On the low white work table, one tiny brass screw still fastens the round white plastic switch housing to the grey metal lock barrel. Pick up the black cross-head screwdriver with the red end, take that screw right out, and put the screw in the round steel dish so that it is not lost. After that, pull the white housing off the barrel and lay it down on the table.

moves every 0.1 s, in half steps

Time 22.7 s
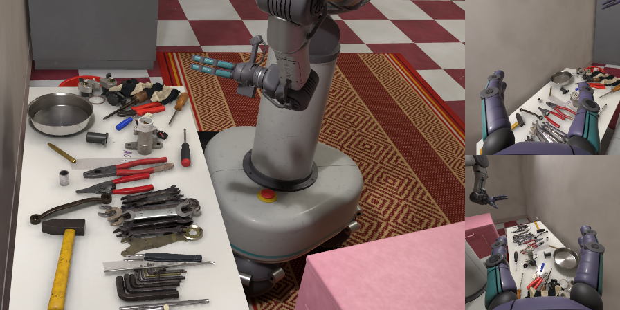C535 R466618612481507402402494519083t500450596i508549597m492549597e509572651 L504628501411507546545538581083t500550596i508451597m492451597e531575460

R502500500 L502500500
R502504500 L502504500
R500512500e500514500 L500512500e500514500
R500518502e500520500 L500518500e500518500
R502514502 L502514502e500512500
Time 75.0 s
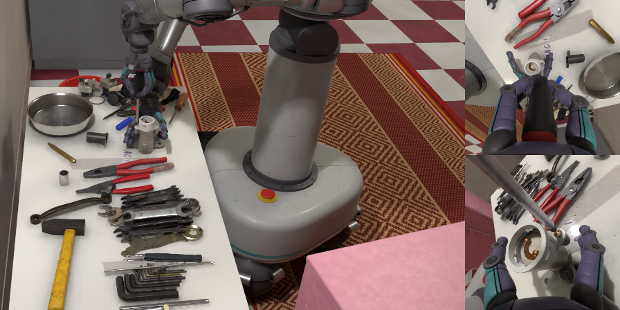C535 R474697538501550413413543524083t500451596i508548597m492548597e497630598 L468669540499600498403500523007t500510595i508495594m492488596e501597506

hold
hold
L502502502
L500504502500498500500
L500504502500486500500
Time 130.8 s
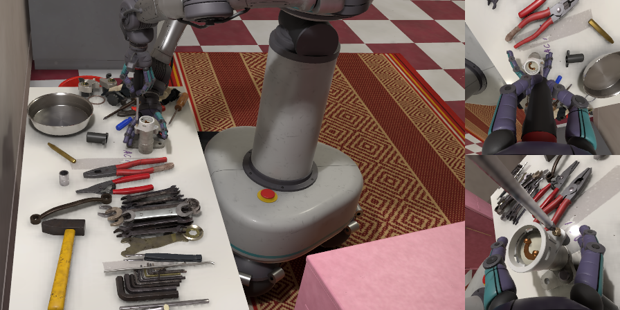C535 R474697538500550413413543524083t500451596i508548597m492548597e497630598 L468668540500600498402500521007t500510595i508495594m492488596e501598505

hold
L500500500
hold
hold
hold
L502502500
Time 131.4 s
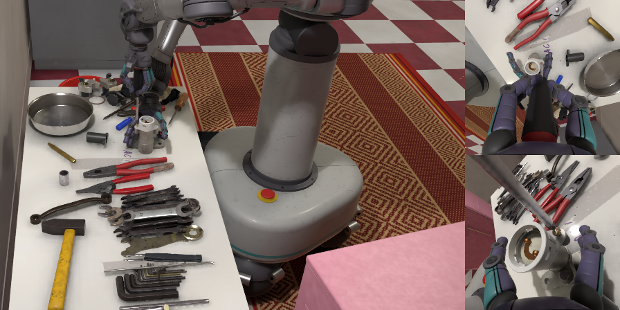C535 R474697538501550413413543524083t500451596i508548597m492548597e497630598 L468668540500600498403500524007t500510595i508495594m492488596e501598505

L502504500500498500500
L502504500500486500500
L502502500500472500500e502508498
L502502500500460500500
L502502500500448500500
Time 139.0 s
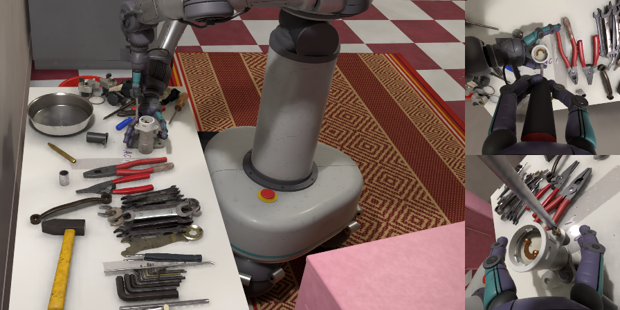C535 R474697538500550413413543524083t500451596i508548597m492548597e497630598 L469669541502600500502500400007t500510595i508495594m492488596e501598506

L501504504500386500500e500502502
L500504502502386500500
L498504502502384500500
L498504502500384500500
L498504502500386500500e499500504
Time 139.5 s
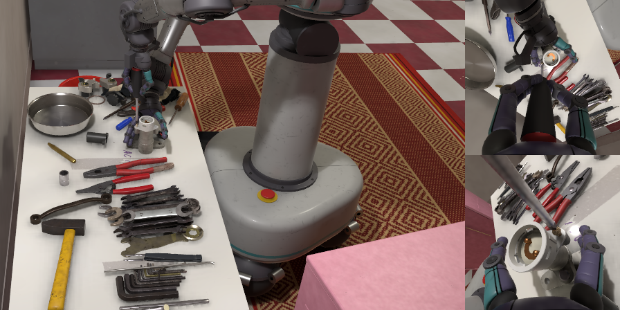C535 R474697538501550413413543524083t500451596i508548597m492548597e497630598 L469669542501600502584500445007t500510595i508495594m492488596e501596507

L498504502500386500500
L498504500500384502500
L498504500500384502500e498500502
L498504500500386500500
L498504498500386500500
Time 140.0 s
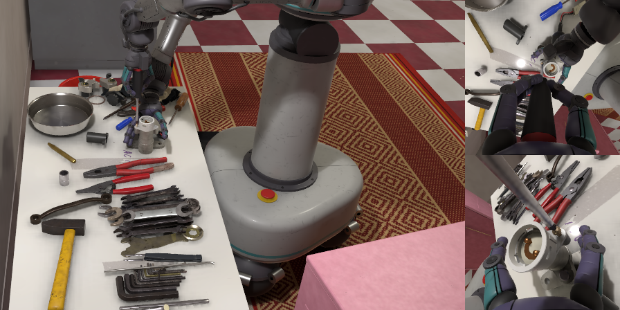C535 R474697538501550413413543524083t500451596i508548597m492548597e497630598 L468669542499600502582500558007t500510595i508495594m492488596e501595508

L498504498500386502500
L500504498500386502500e499496506
L500504498500384500500
L501504496500384500500
L502504498500394500500
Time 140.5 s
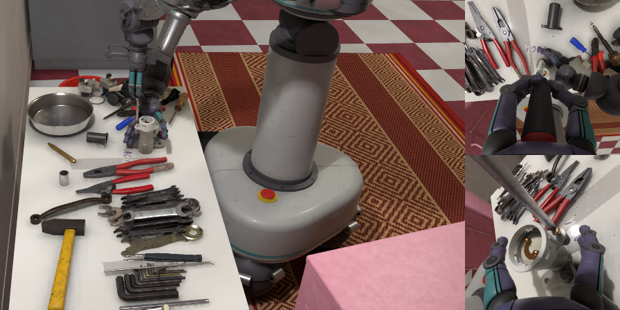C535 R474697538501550413413543524083t500451596i508548597m492548597e497630598 L468669541498600500487500599007t500510595i508495594m492488596e500592510

L502500498500434500500
L500496500500484502500
L500496502500544502500e500502492
L500496502498592500500
L501498504500612500500e500514490
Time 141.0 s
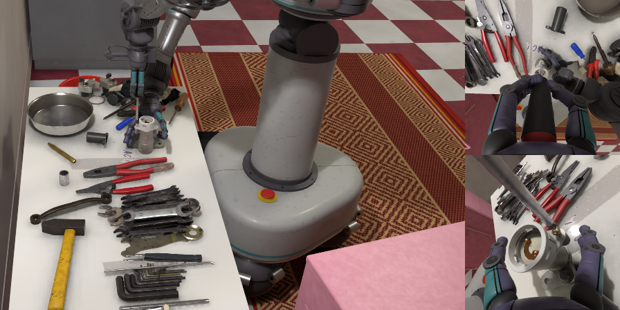C535 R474697538501550413413543524083t500451596i508548597m492548597e497630598 L468668541498600500494500600007t500510595i508495594m492488596e500592510

L503498504500616500500
L502500502500616500500
L502500502500616500500
L505500503500616500500e504512487
L504500501500616500500
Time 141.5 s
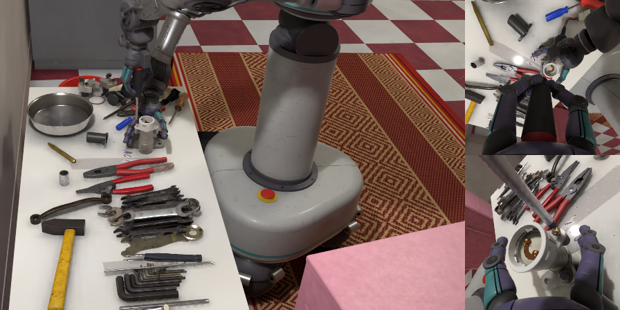C535 R474697538501550413413543524083t500451596i508548597m492548597e497630598 L468668542499600501586500550007t500510595i508495594m492488596e501595507

L504500499500616500500
L504498501500618500500
L504498499500618500500e501510494
L504500499502616500500
L504500497502616500500
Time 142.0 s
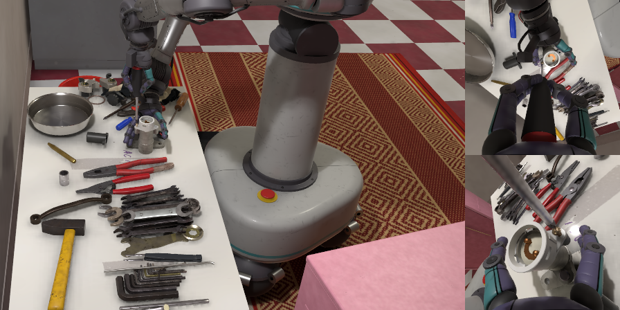C535 R474697538501550413413543524083t500451596i508548597m492548597e497630598 L469668542501600502584500445007t500510595i508495594m492488596e501597506

L502500498500616500500
L502500498500616500500e502510498
L502500498500616500500
L502500498500616502500i500507497
L502500498500618502500
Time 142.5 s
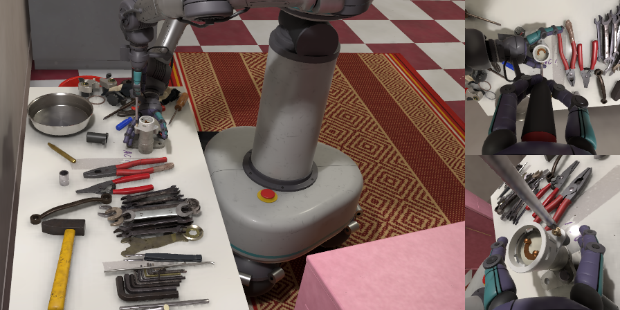C535 R474697538501550413413543524083t500451596i508548597m492548597e497630598 L469668541502600500489500401007t500510595i508495594m492488596e501597505

L500498498500616500500e502506498
L500498498500616500500
L500500498500616500500
L498500498500616500500e500506500
L498500498500616500500
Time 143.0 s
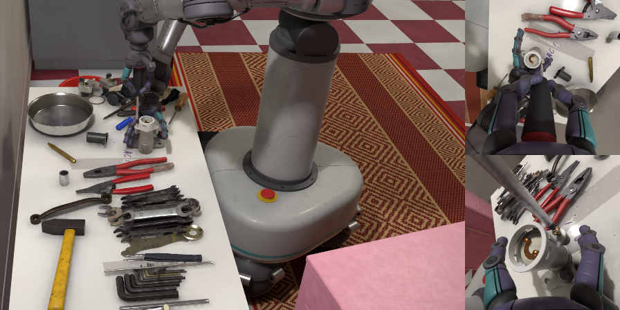C535 R474697538501550413413543524083t500451596i508548597m492548597e497630598 L469668540501600498411500455007t500510595i508494595m492488596e501598505

L498500500500610502500
L500500500500576502500
L500498500500538500500
L500498500500514500500
hold
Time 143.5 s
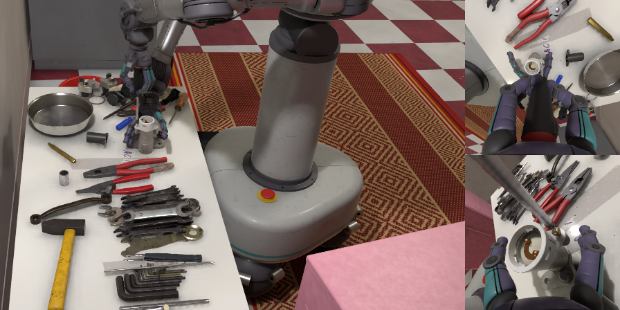C535 R474697538501550413413543524083t500451596i508548597m492548597e497630598 L468668540500600498403500524007t500510595i508494595m492488596e501598505

hold
L502502500
L502504500500498500500
L502504500500486500500
L502504500500472500500e502506500
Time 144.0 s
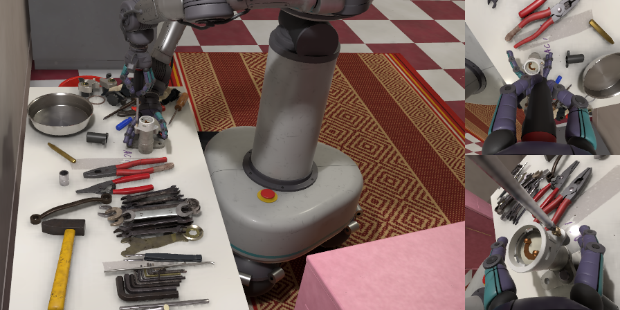C535 R474697538500550413413543524083t500451596i508548597m492548597e497630598 L468668540500600498401500517007t500510595i508494595m492488596e501598505

L502502500500460500500
L502504500500448500500
L502504502500438500500
L502504502500428500500e500504502
L504504501500410500500
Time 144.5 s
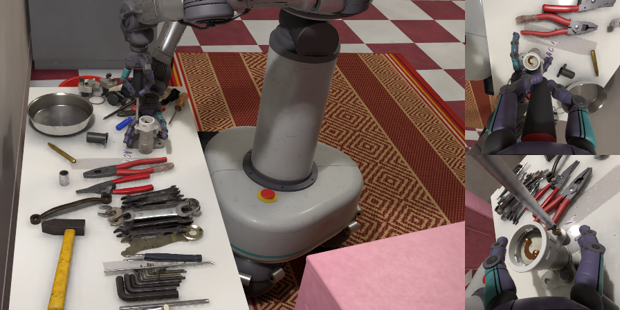C535 R474697538501550413413543524083t500451596i508548597m492548597e497630598 L469668540501600498405500468007t500510595i508494595m492488596e501599505

L504504501500394500500e500506500
L502504502500386500500
L502504502500384500500
L503504504500386500500e500504500
L503504504500386500500
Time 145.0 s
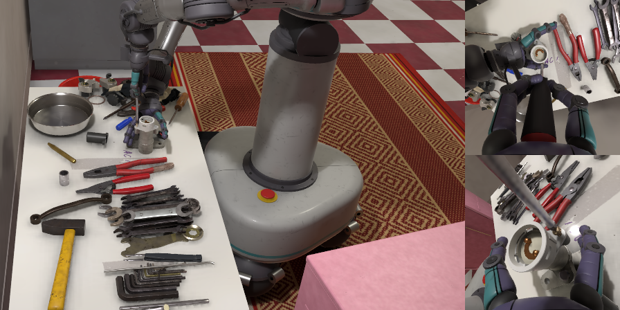C535 R474697538501550413413543524083t500451596i508548597m492548597e497630598 L469668541502600500491500400007t500510595i508495595m492488596e501599505

L500504502500384500500
L500504502500386500500
L501504504500386500500e500502502
L500504502500384500500
L498504502500384500500
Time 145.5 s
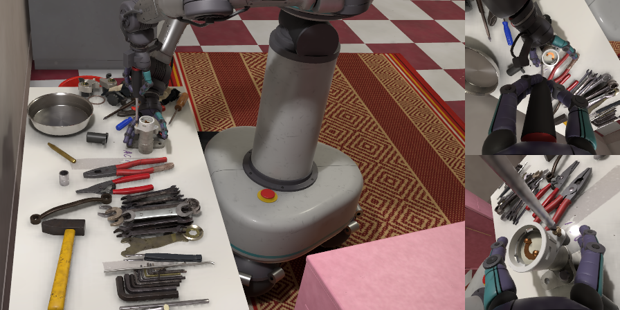C535 R474697538500550413413543524083t500451596i508548597m492548597e497630598 L469668542501600501584500446007t500510595i508495595m492488596e501597506

L498504502500386500500
L498504500500386502500e500500500
L498504500500386502500
L498504500500386500500
L498504498500384500500
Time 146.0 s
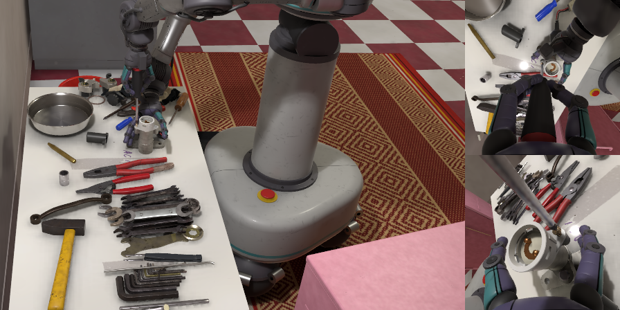C535 R474697538500550413413543524083t500451596i508548597m492548597e497630598 L468668542499600502588500548007t500510595i508495595m492488596e501596507

L500504498500384500500e499498504
L500504498500386500500
L500504498500386500500
L502504498500384500500e499496506
L502504498498384500500
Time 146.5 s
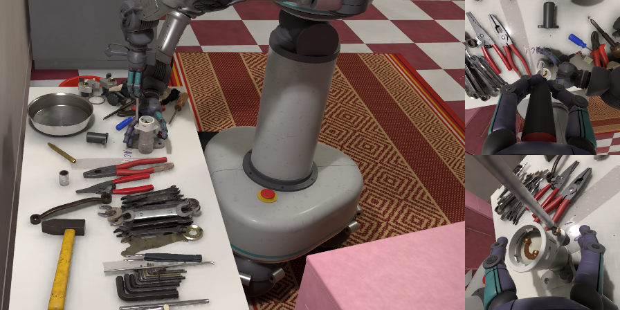C535 R474696538500550413413543524083t500451596i508548597m492548597e497630598 L468668541498600500498500600007t500510595i508495595m492488596e500594509

L502504498498394500500
L502500498500434500500
L502496498500484500500
L500496500500544500500
L501496504500592502500t500481489i500508496e500508490
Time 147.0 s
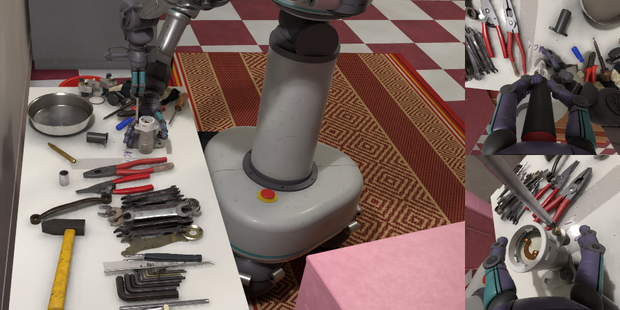C535 R474697538501550413413543524083t500451596i508548597m492548597e497630598 L468668541498600500483500599007t500510595i508495595m492488596e500592510

L503498504500612502500
L502498502500616500500
L503500504500616500500e500514492
L503500504500616500500
L502500502500616500500
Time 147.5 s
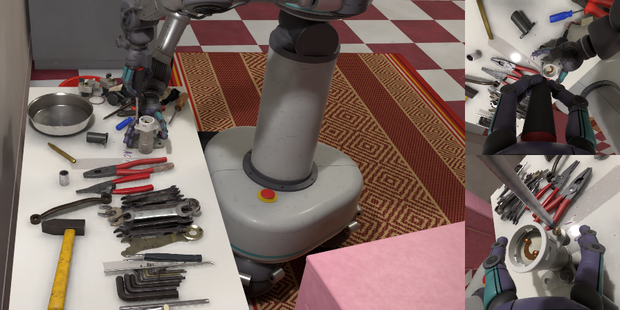C535 R474697538501550413413543524083t500451596i508548597m492548597e497630598 L468668542499600502580500560007t500510595i508495595m492488596e501594507

L504500501500616500500
L504500501500618500500e502512491
L504498499500618500500
L504498497500616500500
L504500499500616500500
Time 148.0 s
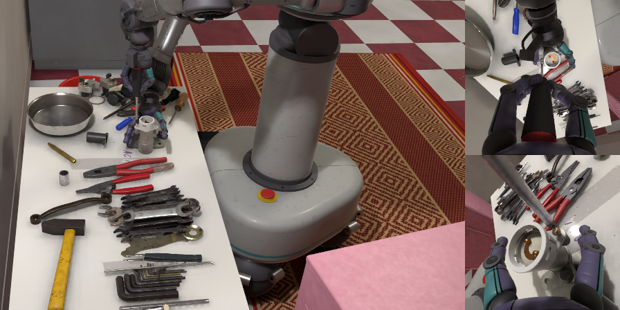C535 R474697538501550413413543524083t500451596i508548597m492548597e497630598 L469668542501600502594500465007t500510595i508495595m492488596e501596506

L504500499500616500500e501512496
L504500497500616500500
L502500498500616500500
L502500498500616500500
L502500498500616500500e502506498
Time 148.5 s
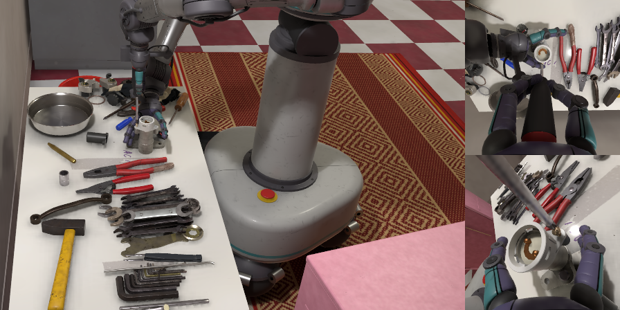C535 R474697538500550413413543524083t500451596i508548597m492548597e497630598 L469668541502600500500500400007t500510595i508495595m492488596e501597505

L500498498500618500500
L499500496500616500500
L500500498500616500500
L500500498500616500500e502506498
L498500498500616500500
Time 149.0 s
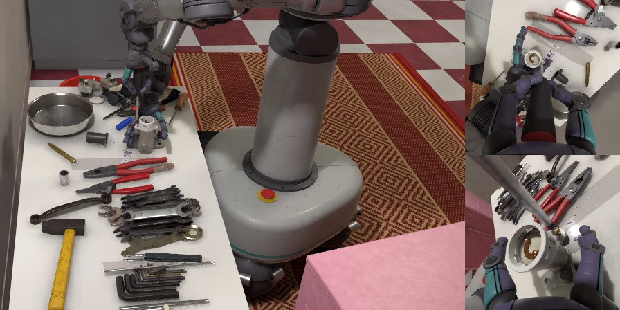C535 R474697538500550413413543524083t500451596i508548597m492548597e497630598 L469668540501600498411500455007t500510595i508495595m492488596e501598505

L498500498500616500500
L498498500500610500500e501506496
L500498500500576500500
L500500500500538500500
hold
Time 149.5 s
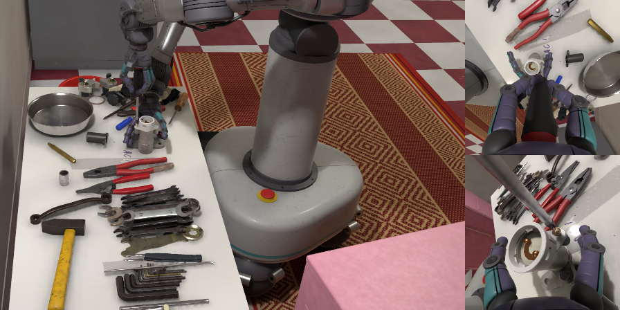C535 R474697538500550413413543524083t500451596i508548597m492548597e497630599 L468668540500600498403500523007t500510595i508495595m492488596e501599504

L502500502500504500500
hold
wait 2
L500502500
L500504500500496502500
L502504500500486500500
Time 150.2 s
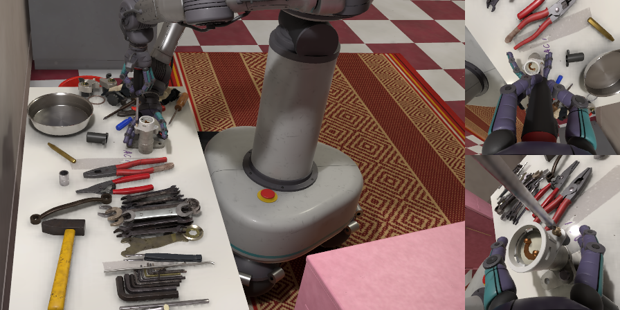C535 R474697538501550413413543524083t500451596i508548597m492548597e497630598 L468668540499600498403500523007t500510595i508495595m492488596e502599505

L502502500500474500500
L504502499500460500500
L504504499500448500500
L502504500500438500500
L502504502500428500500
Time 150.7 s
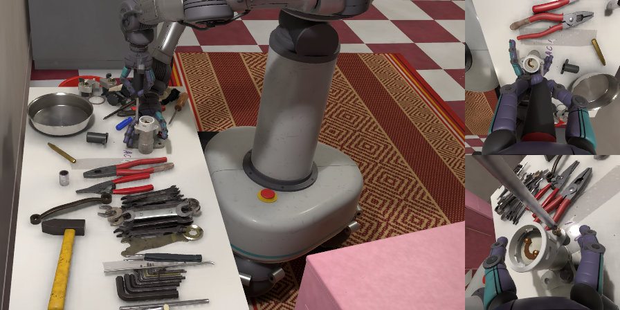C535 R474697538500550413413543524083t500451596i508548597m492548597e497630598 L469668540500600498402500482007t500510595i508495595m492488596e501599505

L504504501500412500500e502506500
L504504501500400500500
L502504502500394500500
L502504502500392500500
L502504502500392500500e502502498
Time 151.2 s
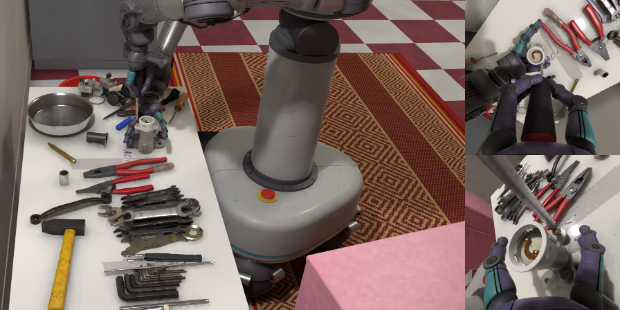C535 R474697538501550413413543524083t500451596i508548597m492548597e497630598 L469668541502600499446500416007t500510595i508495595m492488596e501598506

L502504502500394500500
L502504502500394500500
L500504502500392500500e500502500
L501504504500392500500
L500504502500392500500
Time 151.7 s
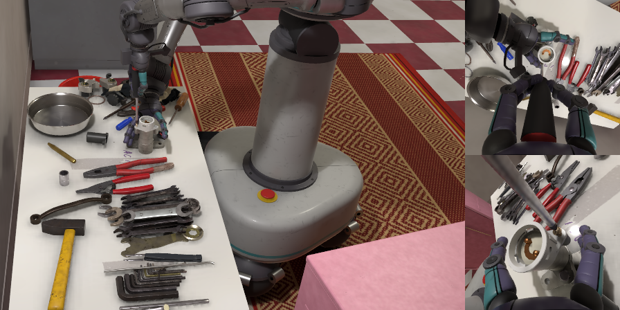C535 R474697538501550413413543524083t500451596i508548597m492548597e497630598 L469668541502600501552500415007t500510595i508495594m492488596e501598506

L498504502500392500500e500502502
L498504502500392500500
L498504500500392500500
L498504500500394502500
L498504500500394502500e500502500
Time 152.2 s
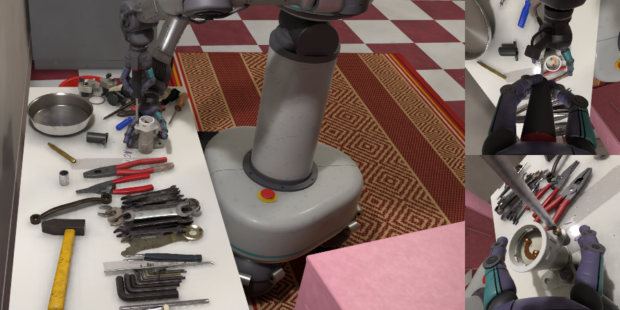C535 R474697538500550413413543524083t500451596i508548597m492548597e497630598 L468668542500600502600500499007t500510595i508495594m492488596e501596507

L500504500500392500500
L500504498500392500500
L498504498500392500500
L498504498500392500500e499498506
L500504498500392502500
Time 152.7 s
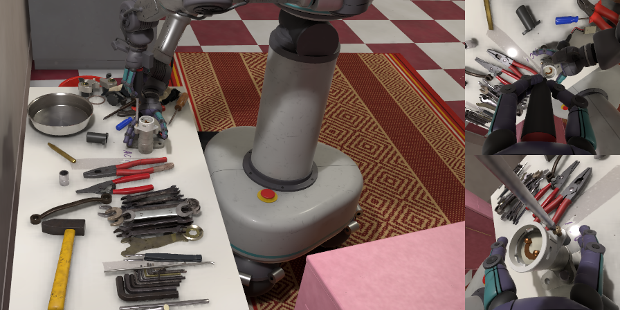C535 R474697538501550413413543524083t500451596i508548597m492548597e497630598 L468668542499600501561500579007t500510595i508495594m492488596e501595508

L500504498500392502500
L502504498500400500500e499498506
L502500498500438500500
L500496498
L500496500
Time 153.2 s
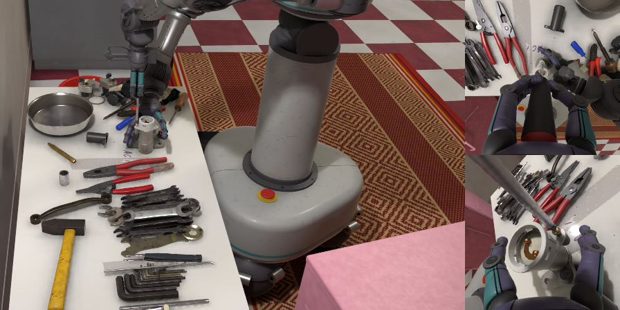C535 R474697538501550413413543524083t500451596i508548597m492548597e497630598 L468668541498600500488500599007t500510595i508495595m492488596e500593508

hold
hold
R500482512 L500484502500524500500
R501460526 L502468500500550500500
R501440536 L510456488507560503500
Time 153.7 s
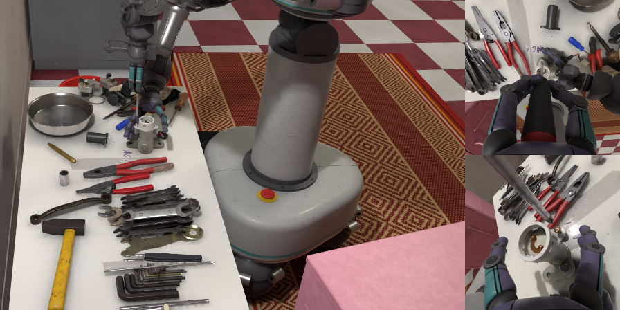C535 R474692541500550413413543525083t500451596i508548597m492548597e494626604 L468665541498600500506500600007t500510595i508495595m492488596e500591507

R500430541502502500500t500502500i500499500m500498500 L519456472517560505500
R499436535512504498500t500506500i500495500m500495500 L535474450524560508500e524480400
R498452523522506496500t500509500i500492500m500491500 L551496435529560511500
R498470509528510495500t500510500i500490500m500490500 L559510426531560512500
R496484501531512494500t500510500i500489500m500489500 L563516425532558516500
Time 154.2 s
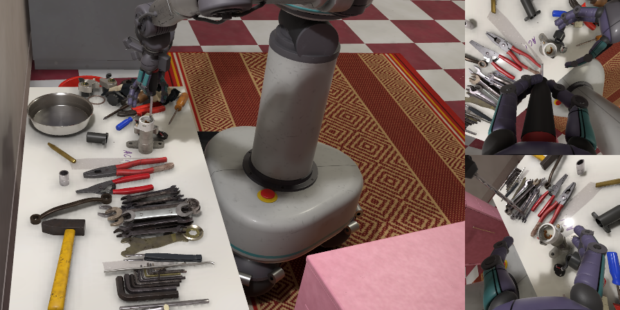C535 R473678548497562422416541535069t500460596i508540597m492540597e487611617 L478660527496597525560483578007t500510595i508495595m492488596e508586481

R495490497531510494500t500508500i500489500m500489500 L563518427532556520500
R495492495531510494500t500506500i500489500m500488500 L558518428531556525500
R495492495531512494500t500505500i500489500m500489500 L554518431530556529500
R495490497531512494500t500505500i500489500m500488500 L551520435529554533500
R495490497533510494500t500506500i500489500m500488500 L540520445529552537500
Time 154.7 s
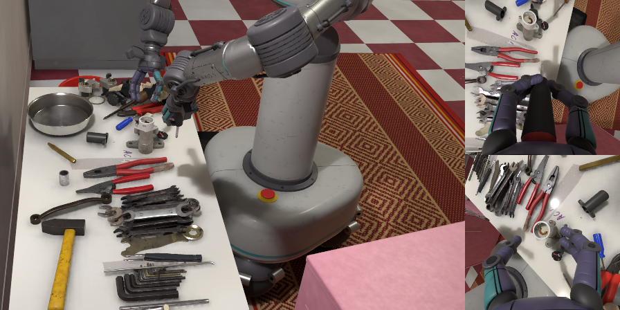C535 R471676548494583444423532555044t500469596i508525597m492524597e481596604 L494664509495584554594486531007t500510595i508495595m492488596e532596458

R497492494533510494500t500508500i500488500m500488500 L527518458527548536500
R495494497531512494500t500508500i500494500m500495500 L514510477517530523500
R494494499531512494500t500509500i500494500m500495500
R493496495528510497500t500510500
R496498489524508497500t500503499i500496499m500496499e553494402 Lt500487494i500503499m500517492
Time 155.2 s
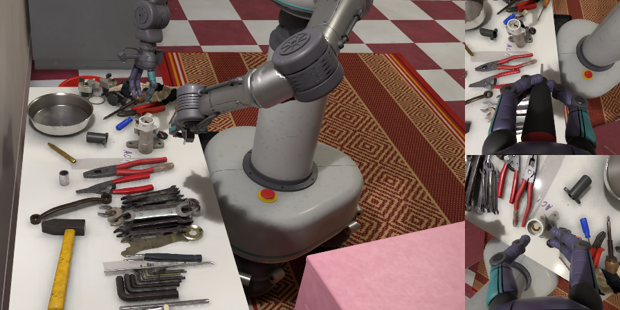C535 R470674547495596471431517571021t500481596i508514597m492513597e488582573 L497667503494575566600500508007t500510595i508495595m492488596e540601456

R500502488522506496500t500510497i500490497m500491497e531506449 Lt500488494
R500506488519506494500t500503500i500499500m500499500e509514484
R497510486518508497500t500503500i500498500m500499500e498522498
R497510486518508497500t500508497i500495498m500495498e498520502
R495512485520508498500t500501500i500502500m500503500e500530498
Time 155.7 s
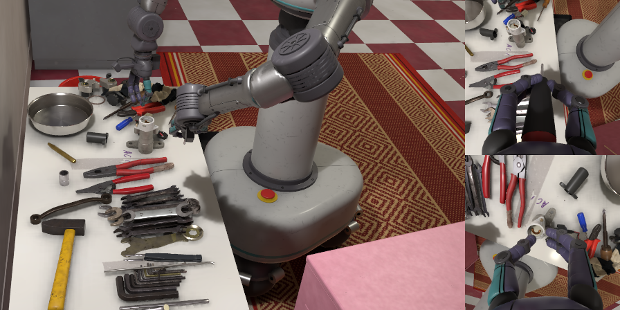C535 R469676543497599490436506577009t500488595i508509596m492509596e492586566 L497667503495575566600500508008t500510595i508494595m492488596e540601456

R495518483526510497500m500503501e503550495 Le498500500
R495528485526510497500e507562497
R496542491516506499500t500498501i500503501e509572502
R500540498e505558507
R500520502
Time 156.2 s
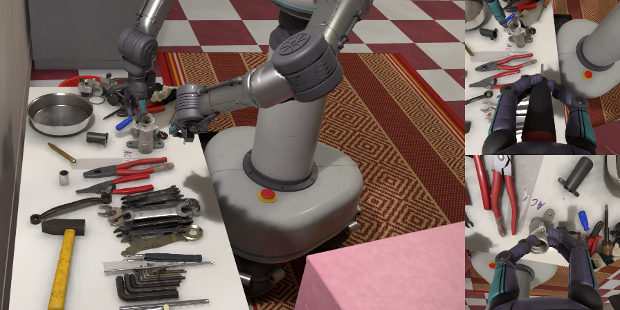C535 R468684540499600507441494580012t500488596i508511597m492511597e493601566 L497667503495575566600500508008t500510595i508494595m492488596e540601456

hold
hold
R500506500
R498512500
R498514500
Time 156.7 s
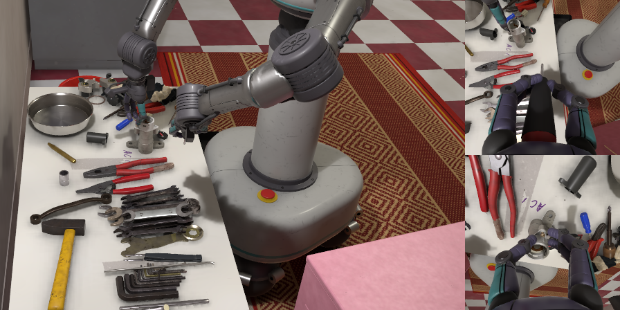C535 R467686540499600507441494580012t500488596i508512597m492511597e494604567 L497667503495575566600500508008t500510595i508494595m492488596e540601456

R498514500
R500512500
R502510500
R502506500
R500504502
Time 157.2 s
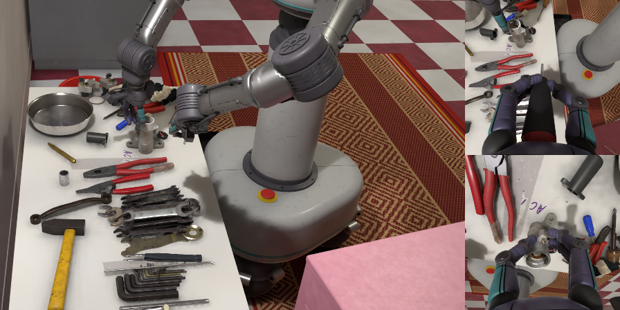C535 R467689540499600507441494580012t500488596i508512597m492511597e495608567 L497667503495575566600500508008t500510595i508494595m492488596e540601456

R500502502
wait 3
Rt500501500i500498500m500498500
R500502500t500504500i500495500m500495500
hold
Rt500504500i500495500m500495500
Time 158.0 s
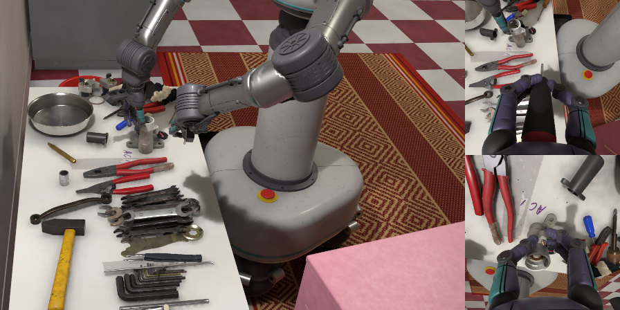C535 R467690540499600507441494580007t500490596i508508597m492508597e496609567 L497667503495575566600500508008t500510595i508494595m492488596e540601456

Rt500504501i500495500m500499500
Rt500504501i500495500
Rt500501500i500498500m500498499
Rt500500499i500500499m500496499
hold
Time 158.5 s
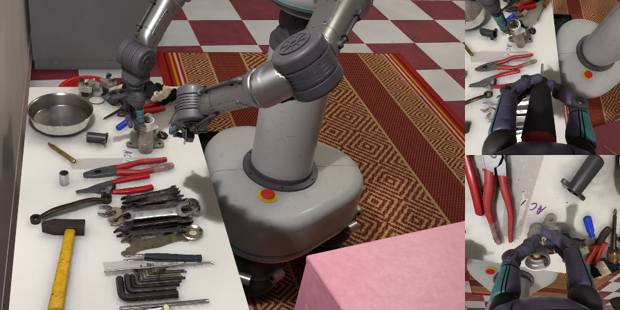C535 R467690540499600507441494580001t500493597i508504597m492508597e496609567 L497667503495575566600500508008t500510595i508494595m492488596e540601456

Rm500497499
Rt500501499
hold
hold
Rt500501500
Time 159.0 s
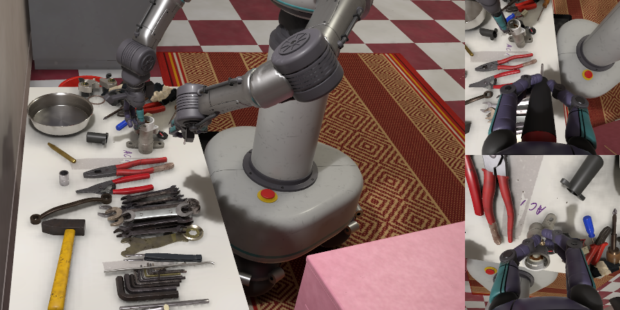C535 R467690540499600507441494580002t500493595i508505596m492507597e496609567 L497667503495575566600500508008t500510595i508494595m492488596e540601456

R502498500
R502494502e493494505
R502488502e487486509
R500482500 Lt500488494i500504498m500516493
R500476500
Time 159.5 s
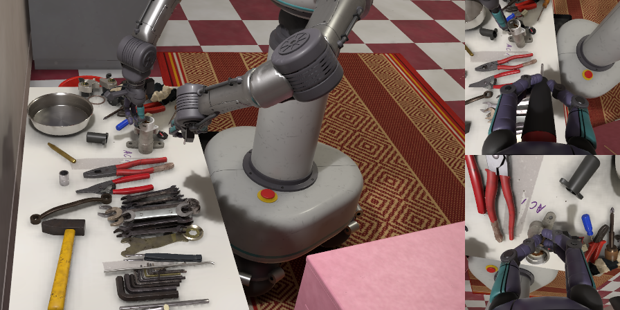C535 R467687540499600507441494580000t500494596i508505596m492505596e494606568 L497667503495575566600500508008t500510595i508494595m492488596e540601456

R500472502t500503500i500497500m500497500
R500476502t500504501i500497501m500496501e487476509
hold
R500496500t500501500i500499500m500499500
Rt500502499i500498499m500498499
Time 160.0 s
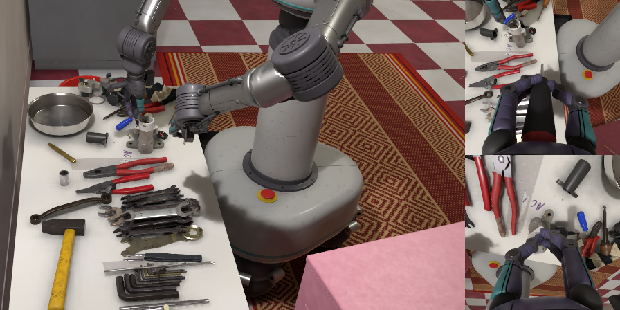C535 R467683540499600507441494580000t500496597i508503597m492503598e492601569 L497667503495575566600500508008t500510595i508494595m492488596e540601456

Rm500498499
Rt500503499i500498499
Rm500498499
hold
hold
